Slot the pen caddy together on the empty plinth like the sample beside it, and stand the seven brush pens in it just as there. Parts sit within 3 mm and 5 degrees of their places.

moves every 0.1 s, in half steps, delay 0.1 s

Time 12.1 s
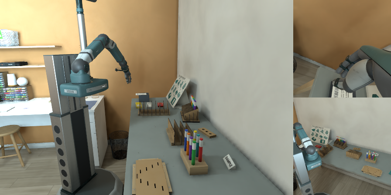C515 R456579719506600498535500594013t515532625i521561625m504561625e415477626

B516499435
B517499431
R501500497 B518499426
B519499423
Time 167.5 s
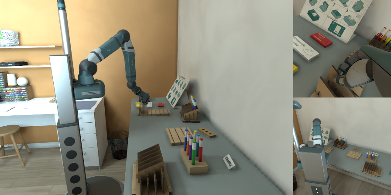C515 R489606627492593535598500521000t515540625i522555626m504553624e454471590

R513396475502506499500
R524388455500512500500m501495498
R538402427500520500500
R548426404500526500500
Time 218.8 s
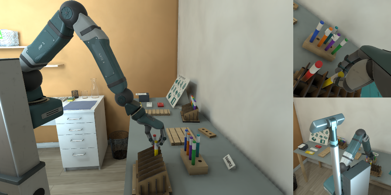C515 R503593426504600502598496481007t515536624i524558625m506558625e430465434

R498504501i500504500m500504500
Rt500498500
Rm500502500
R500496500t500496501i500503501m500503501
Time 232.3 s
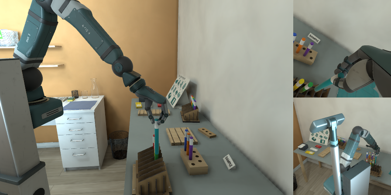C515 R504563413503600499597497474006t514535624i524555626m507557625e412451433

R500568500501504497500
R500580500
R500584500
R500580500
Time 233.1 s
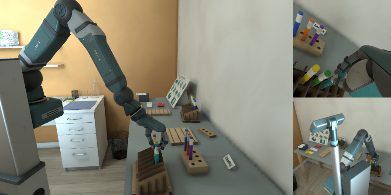C515 R504592413504600500596497473006t514535624i524555626m507557625e428465429

R500508500
R500508500
R500506500
R498502501500500500500
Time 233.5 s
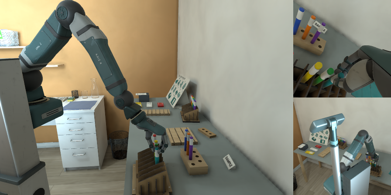C515 R504593413504600500596496473006t514535624i524555626m507557625e429466428

R498502501
hold
Rt502508498i499494498m500496498
R500504500t501503499i500498499m500498499
Rt500499500i500501500m500501500
Rt500497500i500503500m500503500
R498504501t500495500i500505500m500505500
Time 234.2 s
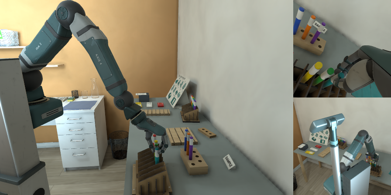C515 R504593413504600500596496473008t514533624i524556626m507558625e429466428

hold
Rt500498500i499506500m500504500
Rt501500500
R500498500t501499500i500504500m500503500
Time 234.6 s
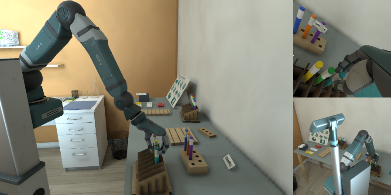C515 R504594413504600500596496473018t514529624i524562626m507563625e430466428

R500478500
R503452501
R521430514500496500500
R547424529501492502500
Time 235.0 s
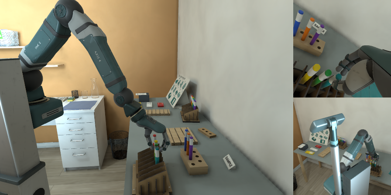C515 R504587413504600500596496473021t515529624i524565626m507565625e425461430

R574448548499486503500
R592478566499482503500
R600496578499482503500
R597500585501482502500
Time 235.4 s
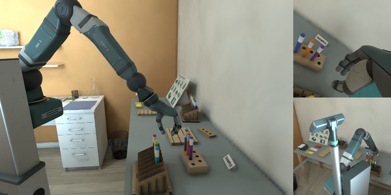C515 R521578424502600500599498484021t515529624i524565626m507566625e430465436

R590504587501482502500
R581510586499482503500
R559528568500488500500
R534544542499494498500
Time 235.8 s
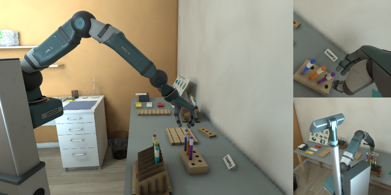C515 R540579442499600500600501497021t515529624i524565626m507566625e440477442

R512536519499496498500
hold
hold
R500500500
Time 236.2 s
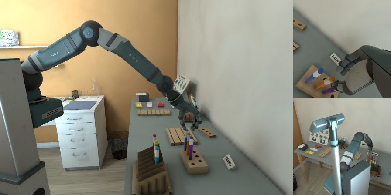C515 R542585446500600499600500499021t515529624i524565626m507566625e442481443

hold
R502516499
R501534502502502499500
R501540502
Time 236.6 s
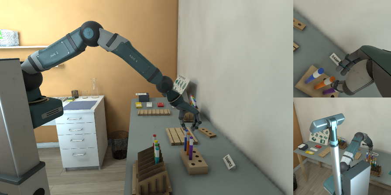C515 R543588446500600500600500499021t515529624i524565626m507566625e443483443

R500536500t500503501i500496500m500497501
R499524498t500504501i500494500m500496501
R499512498t500505500i500494500m500495500
R500502500t500506500i500494500m500494500
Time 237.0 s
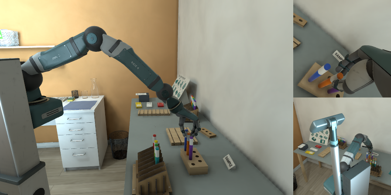C515 R543594446500600500600500498015t515531625i524561626m507563626e445486443

Rt500506500i500494500m500494500
Rt500501500m500494500
Rt500504499i499497499m500498499
Rt501509496i499497498m499497497
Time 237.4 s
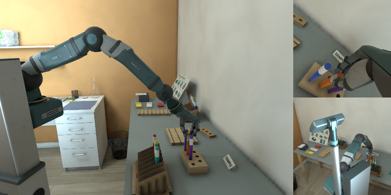C515 R543594446500600500600500498009t515532625i524556626m507558627e445486443

Rt502515495i499496498m499496497
Ri499495498
Ri498494498m500494498
R500498500t501511497
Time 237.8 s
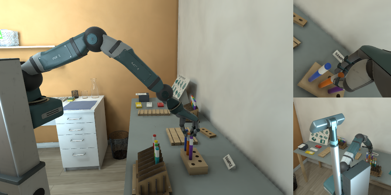C515 R543594446500600500600500498006t515536624i524557626m506558625e445486443

R500478500
R500452500
R500420500
R500396500
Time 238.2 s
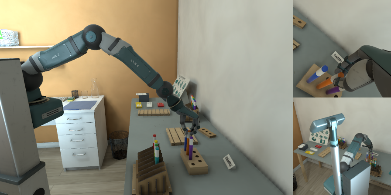C515 R543587446500600500600500498006t515535624i524557626m506558626e442480443

R500380500
R498376501
R493378498
R483380493
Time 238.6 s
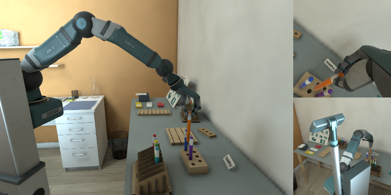C515 R543561446501600500600499498006t514536624i524557626m506558626e433468444

R448412481500504500500
R410452467500506500500
R388480461500508500500
R381496461500508500500
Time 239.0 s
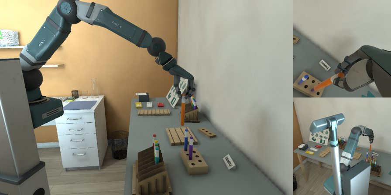C515 R529545441501600500600499495006t514536624i524557626m506558626e417453442

R385518466500508500500
R392538470500508500500
R427568481
R468594491
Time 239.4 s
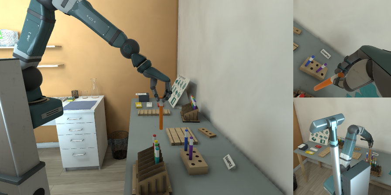C515 R505550434503600500599497489006t514536624i524557626m506558626e405446441

R492588496
R499564498500500500500
R497532499
R498510501
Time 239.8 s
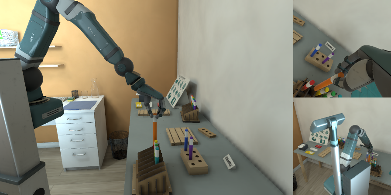C515 R503567434502600500599498489006t514536624i524557626m506558626e412451440

hold
hold
hold
R500530500
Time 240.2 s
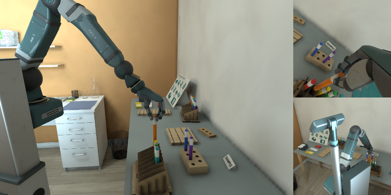C515 R503567434502600500599498489006t514536624i524557626m506558626e413451440

R500566500497498499500
R502586499
R500588500
R498574501
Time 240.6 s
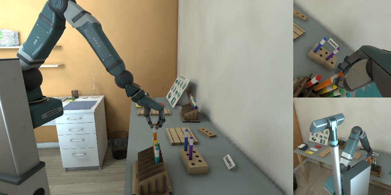C515 R503581434503600499599497490006t514536624i524557626m506558626e423459439

R498556501
R500532500
R500514500
R498508501
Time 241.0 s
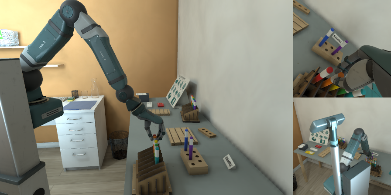C515 R503592434503600499599497490006t514536624i524557626m506558626e429464438

R500508500
hold
R500502500
hold
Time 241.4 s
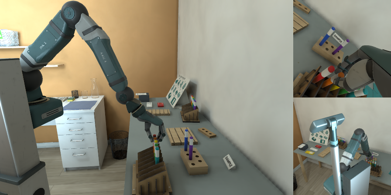C515 R503593434503600499599497490006t514536624i524557626m506558626e429464438

hold
Rt502508498i499495499m500496498
R500504500t501503499i500498499m500498499
Rt500499500i500501500m500501500
R500504500500500500500t500497500i500504500m500503500
Rt500495500i500506500m500505500
Rt500495500i500507500m500506500
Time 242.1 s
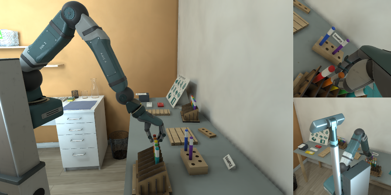C515 R503594434503600499599497490013t514532624i524560626m507561625e430465438

Rt501497500i500504500m500504500
hold
R500492500t501499500i500501500m500501500
R500468500t500499500
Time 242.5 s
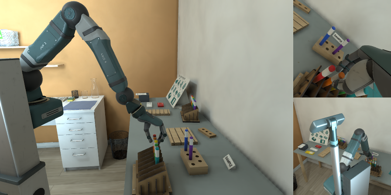C515 R503593434503600499599497490020t515529624i524564626m507565625e429464438

R505440503
R522418510500498500500
R546414521501496502500
R578440535501492502500
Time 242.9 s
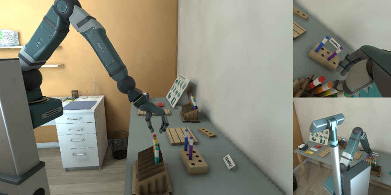C515 R508577436503600499600497492021t515529624i524565626m507565625e422457440

R600472546501490502500
R607492555501490502500
R604502560501490502500
R594520561501490502500
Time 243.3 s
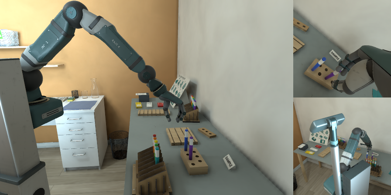C515 R530574447500600500600500499021t515529624i524565626m507565625e432466444

R580538555500490500500
R550554535
R522554516
R504532507
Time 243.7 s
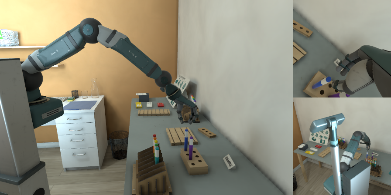C515 R542584455500600500600501504021t515529624i524565626m507565625e441480447

hold
R498502501500500500500
hold
R500500500
R500506500
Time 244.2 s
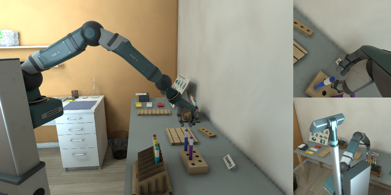C515 R542585455500600500600500504021t515529624i524565626m507565625e442480447

R500524500
R503538501
R503540501
R500532500t500505500i500494500m500495500
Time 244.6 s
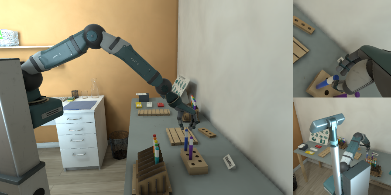C515 R542592455500600500600500504021t515529624i524565626m507565625e444485448

R497518499
Rt500505500i500494500m500494500
R500502500t500505500i500493500m500494500
Ri500493500m500494500
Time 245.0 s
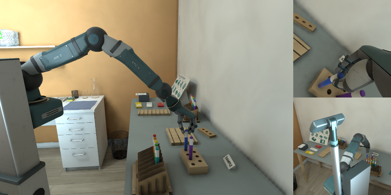C515 R542594455500600500600500504010t515533625i524558626m507559626e445486448

Rt500502499i499498499m500499499
Rt501507498i499497498m500498498
Rt501512496i499496498m499497498
Rt501513496i499494498m499495498
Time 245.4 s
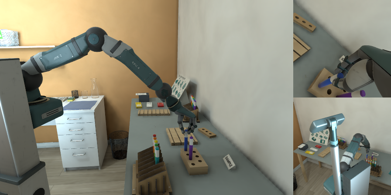C515 R542594455500600500600500504008t515534624i524557626m507558625e445486448

hold
Ri498493497m500494497
Rt501508498i499495498m500495498
hold
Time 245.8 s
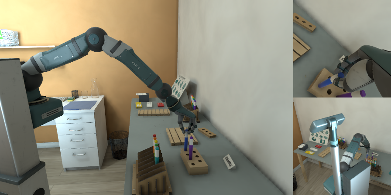C515 R542594455500600500600500504006t514535624i524556625m506557625e445486448

Rt502508498m500496499
R500490500
R500466500
R500436500
